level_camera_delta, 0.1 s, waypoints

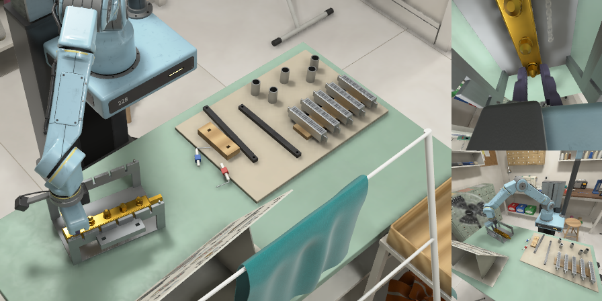R -290 1320 944, 0 100 0, 43 0 -90, 20. Camera 1369, 2 75 66, 100 -3 0

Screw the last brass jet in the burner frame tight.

R501499498500502500480
